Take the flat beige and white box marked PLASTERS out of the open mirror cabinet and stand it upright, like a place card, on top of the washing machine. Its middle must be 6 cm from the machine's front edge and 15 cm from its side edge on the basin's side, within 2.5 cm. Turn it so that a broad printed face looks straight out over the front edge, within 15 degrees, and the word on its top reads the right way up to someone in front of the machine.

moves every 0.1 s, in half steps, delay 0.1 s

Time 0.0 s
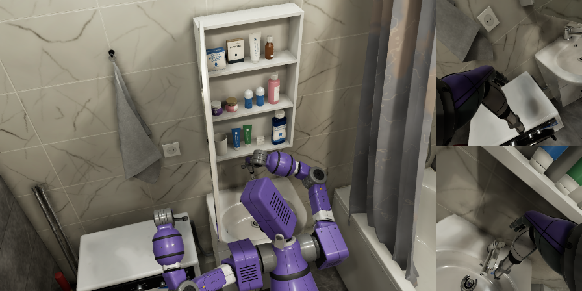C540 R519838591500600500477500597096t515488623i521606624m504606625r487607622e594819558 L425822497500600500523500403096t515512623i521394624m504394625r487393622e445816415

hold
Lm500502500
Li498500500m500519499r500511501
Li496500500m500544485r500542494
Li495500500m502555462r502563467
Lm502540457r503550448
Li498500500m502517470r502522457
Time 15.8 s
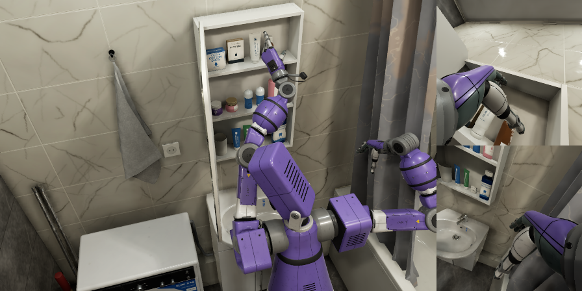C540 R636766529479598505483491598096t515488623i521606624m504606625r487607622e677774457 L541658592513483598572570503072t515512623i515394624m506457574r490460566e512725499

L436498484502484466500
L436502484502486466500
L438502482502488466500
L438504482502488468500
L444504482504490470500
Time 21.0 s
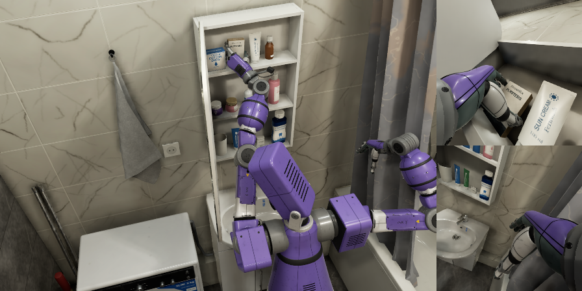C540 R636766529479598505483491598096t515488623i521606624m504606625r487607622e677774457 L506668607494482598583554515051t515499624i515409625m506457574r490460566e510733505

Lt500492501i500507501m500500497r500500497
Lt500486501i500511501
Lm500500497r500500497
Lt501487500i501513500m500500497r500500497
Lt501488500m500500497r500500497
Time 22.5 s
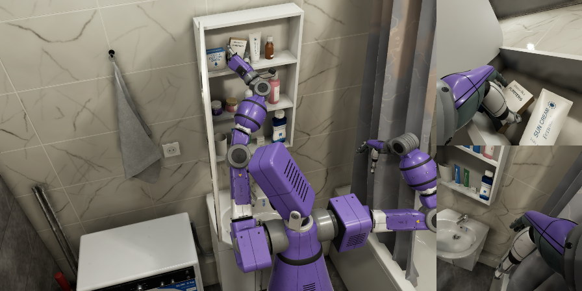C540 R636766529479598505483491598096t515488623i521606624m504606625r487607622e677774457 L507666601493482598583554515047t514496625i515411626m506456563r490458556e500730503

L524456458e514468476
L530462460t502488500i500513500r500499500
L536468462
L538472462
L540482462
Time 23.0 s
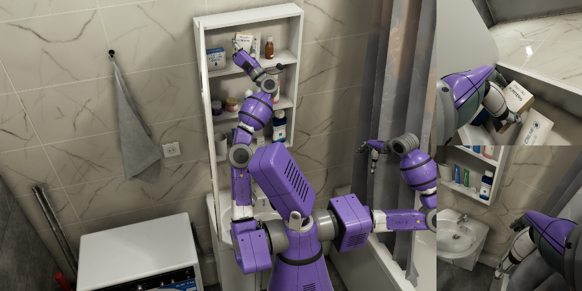C540 R636766529479598505483491598096t515488623i521606624m504606625r487607622e677774457 L513655590494483598583554515048t515496625i515412626m506455563r490457556e503723497

L538494464
L532500470
L522500478
L510500490
hold
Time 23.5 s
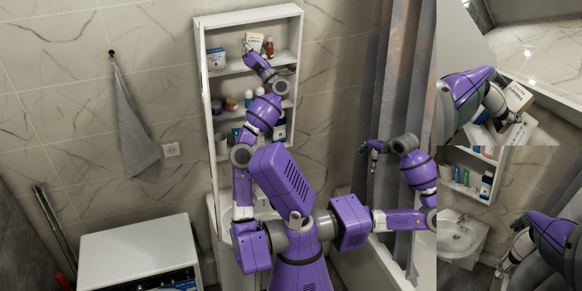C540 R636766529479598505483491598096t515488623i521606624m504606625r487607622e677774457 L523653581493482598583554515048t515496625i515412626m506455563r490457556e504720495

hold
L522510504500508502500
L544520508498516502500
L560528512496522502500e500504506
L574534512494526502500e502504504
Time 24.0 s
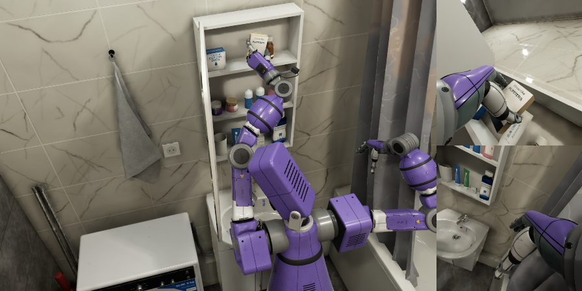C540 R636766529479598505483491598096t515488623i521606624m504606625r487607622e677774457 L528655581499483599583555510048t515496625i515412626m506455563r490457556e504721495

L584540508494528504500e500508508
L590546508492532506500e498512512
L592550508492534508500e498506508
L590554506490534508500e498502502
L588556502490534506500e498506506
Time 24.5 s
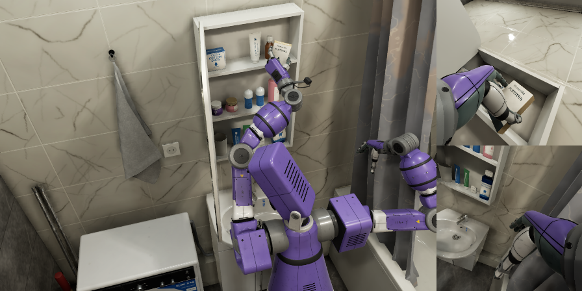C540 R636766529479598505482491598096t515488623i521606624m504606625r487607622e677774457 L554669584530491595578559481048t515496625i515412626m506455563r490457556e504723497

L586562502490534506500e500514514
L584568504490534508500e494522518
L584566502490536508500t500487500e496522518
L576576504488536506500e496532528
L574576502490536504500e496530524
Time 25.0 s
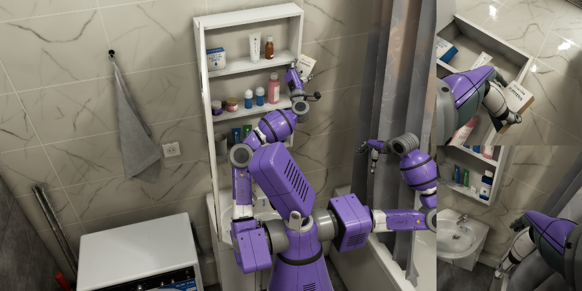C540 R636766529479598505483491598096t515488623i521606624m504606625r487607622e677774457 L578687584559502581564560452048t515496625i515412626m506455563r490457556e504729503

L570580502490536504500
L562580504488534502500
L538550502492522500500
hold
L500500498500502500500
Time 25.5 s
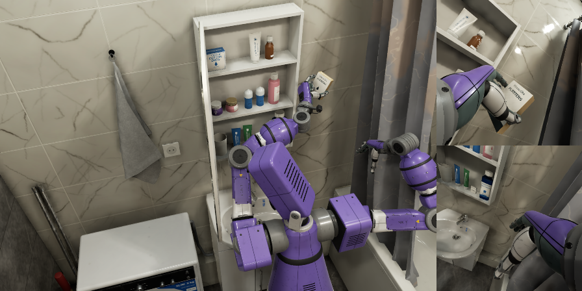C540 R636766529479598505483491598096t515488623i521606624m504606625r487607622e677774457 L594704584577509563548556433048t515496625i515412626m506455563r490457556e504736508

hold
L502508502498504500500
L522540504494516500500
L544576502490528500500e498538522
L554594498486534500500e498548526
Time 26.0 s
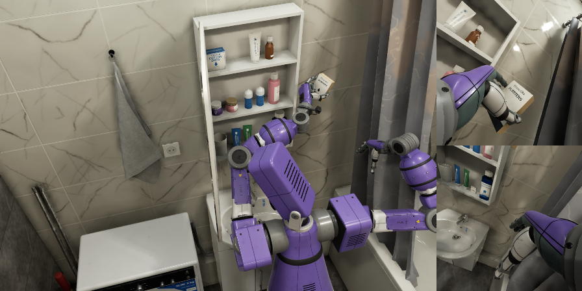C540 R636766529479598505483491598096t515488623i521606624m504606625r487607622e677774457 L597710584583511555542554427048t515496625i515412626m506455563r490457556e503741511

L552598494486534500500e498558528
L546602490486534498500e498566528
L544598484486534496500e498566524
L540600480486532496500e500570522
L538604478486530498500
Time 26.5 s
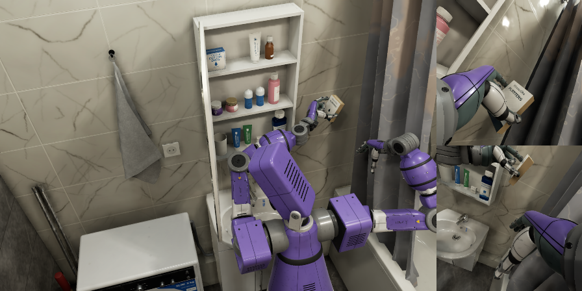C540 R636766529479598505483491598096t515488623i521606624m504606625r487607622e677774457 L611737580596514525517543411048t515496625i515412626m506455563r490457556e503758518

L536600470488528498500
L532602468486526496500
L530602462486526496500
L528602460488526496500e504580502
L526600456490524496500
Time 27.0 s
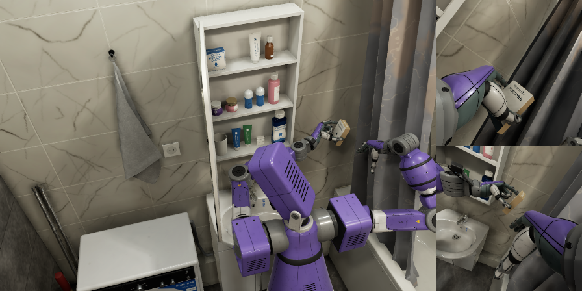C540 R636766529479598505483491598096t515488623i521606624m504606625r487607622e677774457 L619761572599513502497533405048t515496625i515412626m506455563r490457556e503776520

L524600456490520496500
L520600452490518496500
L518600450490518496500
L516600450490516498500
L514600448490514498500
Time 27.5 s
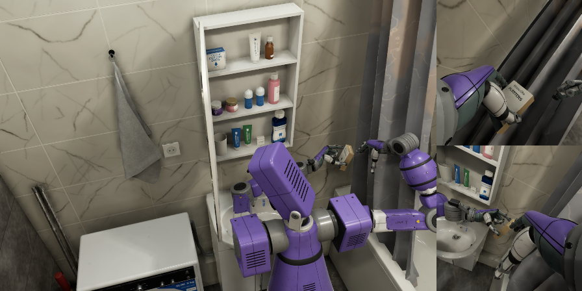C540 R636766529479598505483491598096t515488623i521606624m504606625r487607622e677774457 L626791557598508480479523405048t515496625i515412626m506455563r490457556e506805515

L512596448492512496500
L510598446492510498500
L508594442492510498500
L506594440492508498500
L502592438492506498500
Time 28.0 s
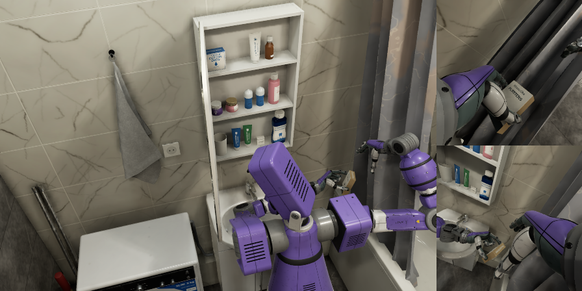C540 R636766529479598505483491598096t515488623i521606624m504606625r487607622e677774457 L628815543595504471470517406048t515496625i515412626m506455563r490457556e507823506

L500594434492506498500
L494588432494506498500
L488588430494504498500
L478586432492502496500
L468582434492500496500e482556410
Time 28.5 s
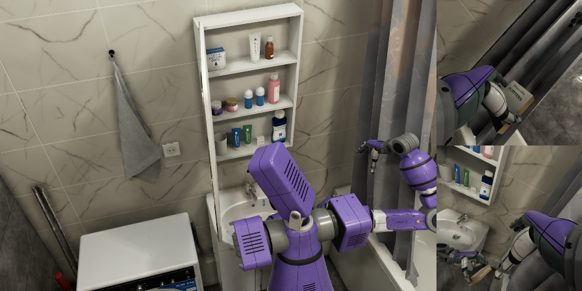C540 R636766529479598505483491598096t515488623i521606624m504606625r487607622e677774457 L627842523594499466466511406047t515496625i515412626m506455563r490457556e506844484

L450580440494498498500
L434578448496496498500
L420568460498492498500
L410560472498488498500
L400550482500486498500
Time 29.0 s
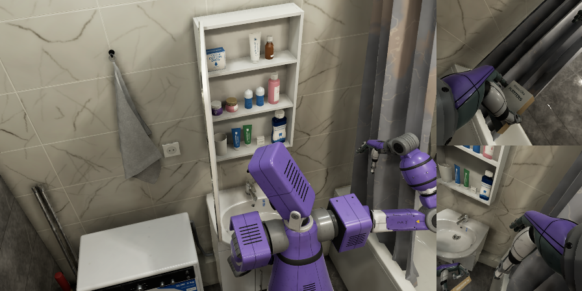C540 R636766529479598505483491598096t515488623i521606624m504606625r487607622e677774457 L613860510595496470470508405047t515496625i515412626m506455563r490457556e498853465

L396540492502484498500
L394530502504482498500
L392522508506480500500e460494430
L390512516506476500500e464492430
L394504520506476498500
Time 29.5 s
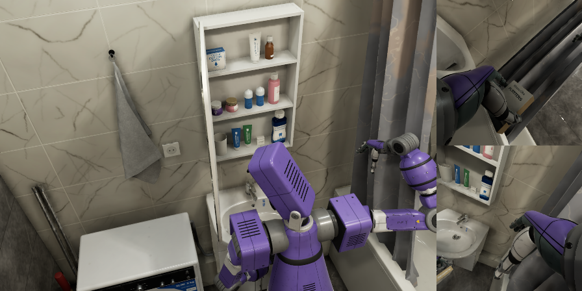C540 R636766529479598505483491598096t515488623i521606624m504606625r487607622e677774457 L581870510599497487488511401047t515496625i515412626m506455563r490457556e481853441

L392500526506472498500
L396494530508470498500
L394494532508468496500
L396492532508468496500
L396492530506468498500
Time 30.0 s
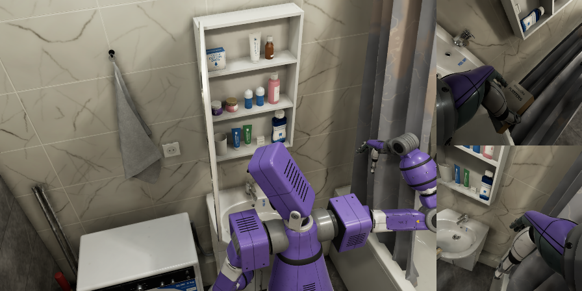C540 R636766529479598505483491598096t515488623i521606624m504606625r487607622e677774457 L555870517599496511512517402047t515496625i515412626m506455563r490457556e477850430

L396492526506468498500
L394494522506468498500
L390496520506466498500e518498466
L392496516506466498500e522500470
L394498510506468498500
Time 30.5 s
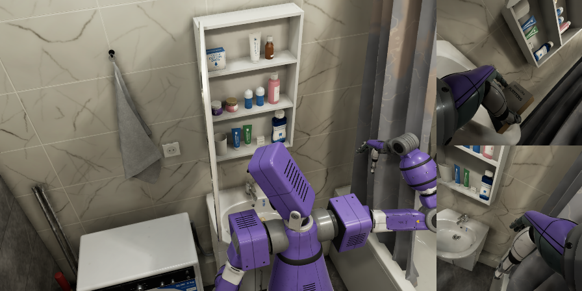C540 R636766529479598505483491598096t515488623i521606624m504606625r487607622e677774457 L523868525591494542542523412047t515496625i515412626m506455563r490457556e477847418

L390498506506468498500
L392500500506468498500
L390500496506466500500
L392500492506466500500
L392500488508466500500
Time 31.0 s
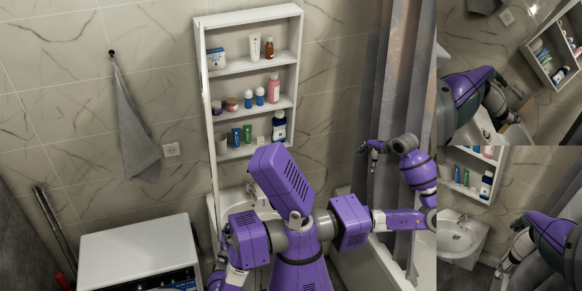C540 R636766529479598505483491598096t515488623i521606624m504606625r487607622e677774457 L492867526575491566565528430047t515496625i515412626m506455563r490457556e479846414

L392500486508466500500
L394500482506466500500
L394502478506464500500e526508500
L396502474506464500500
L396502472506462500500
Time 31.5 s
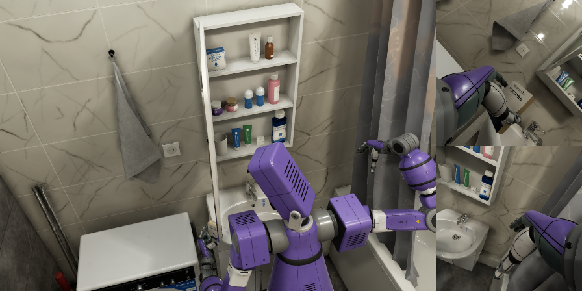C540 R636766529479598505483491598096t515488623i521606624m504606625r487607622e677774457 L462867521551487585583533455047t515496625i515412626m506455563r490457556e484847413

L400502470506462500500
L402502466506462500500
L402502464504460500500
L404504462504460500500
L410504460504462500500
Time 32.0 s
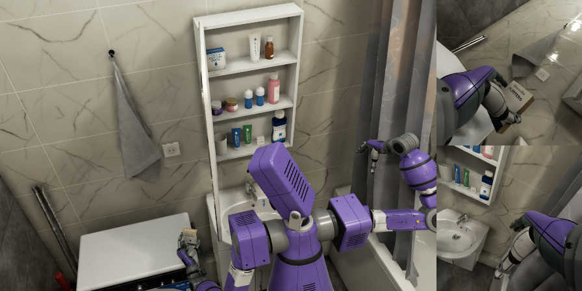C540 R636766529479598505483491598096t515488623i521606624m504606625r487607622e677774457 L436867513522484596592535485047t515496625i515412626m506455563r490457556e487849415

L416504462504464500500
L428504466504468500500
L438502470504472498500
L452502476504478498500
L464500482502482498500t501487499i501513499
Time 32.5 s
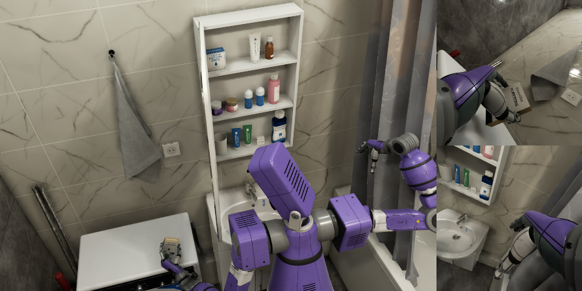C540 R636766529479598505483491598096t515488623i521606624m504606625r487607622e677774457 L412867502491480597592535516044t515494625i515414626m506455563r490457556e487852422

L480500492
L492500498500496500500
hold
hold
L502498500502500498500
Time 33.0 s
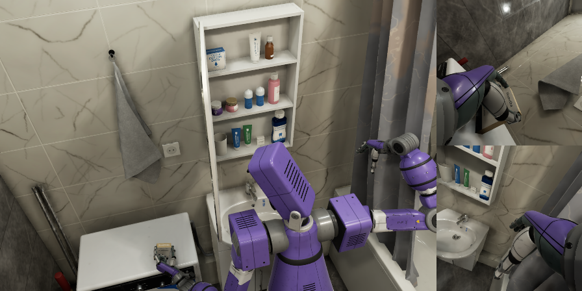C540 R636766529479598505483491598096t515488623i521606624m504606625r487607622e677774457 L408867501484479597591535522044t516494624i515415626m506455563r490457556e488852423

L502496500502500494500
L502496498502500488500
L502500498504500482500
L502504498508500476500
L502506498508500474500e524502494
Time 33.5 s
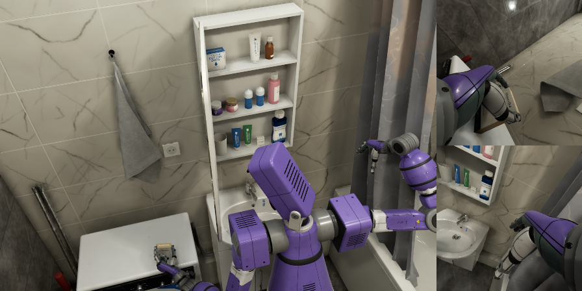C540 R636766529479598505483491598096t515488623i521606624m504606625r487607622e677774457 L409867500483479596594527523044t516494624i515415626m506455563r490457556e490852421

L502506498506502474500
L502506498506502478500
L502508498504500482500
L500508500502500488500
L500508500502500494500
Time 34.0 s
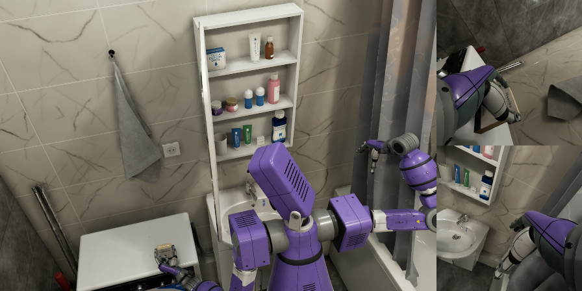C540 R636766529479598505483491598096t515488623i521606624m504606625r487607622e677774457 L409868500478477595597505523044t516494624i515414626m506455563r490457556e495852419

L500508500t498487500
hold
L502506500
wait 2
Lt498494500i500507500
Lt500501500i500501500
Li500499500
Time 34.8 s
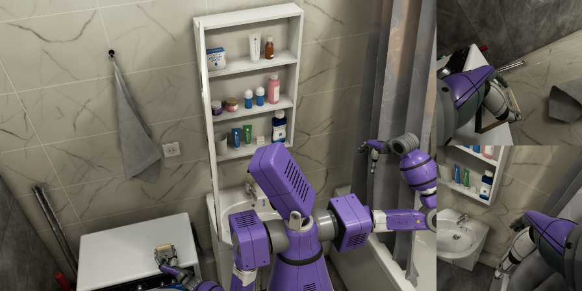C540 R636766529479598505483491598096t515488623i521606624m504606625r487607622e677774457 L409869500478476595597502523044t518493625i516413626m506455563r490457556e495852420

Lt500502500i500499500
Lt500502500i500498500
Lt500502500i500498500
Lt499508500i500491500m500501504r500502504
Lt498509500i499490500m500502507r500503506
Lm500502507r500503507
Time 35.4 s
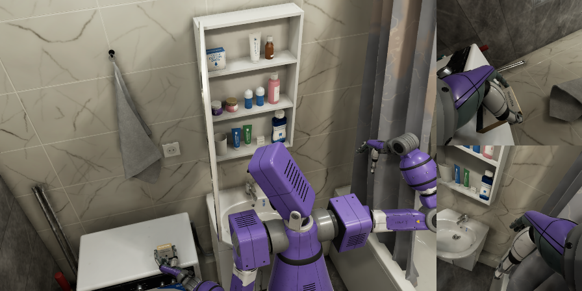C540 R636766529479598505483491598096t515488623i521606624m504606625r487607622e677774457 L409870500478477595597502523052t518499625i516408626m506456564r490457557e495852420

Lm500500506r500501505
L502498490t499501500m500499505r500500504
L506492470
L512486452
L516480442
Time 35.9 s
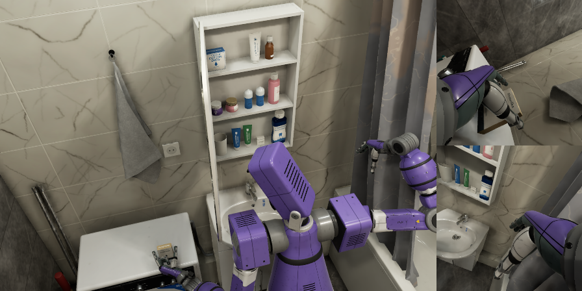C540 R636766529479598505483491598096t515488623i521606624m504606625r487607622e677774457 L410869497478477595597502523062t515506625i515401626m506457574r490460565e496852417

L518476442
L518470442
L514472452
L512476464
L508486478
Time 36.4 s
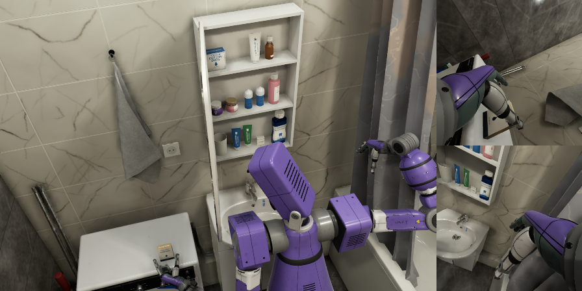C540 R636766529479598505483491598096t515488623i521606624m504606625r487607622e677774457 L414862481478477595597502523062t515506625i515401626m506457574r490460566e503846402

L504494490
hold
hold
hold
hold
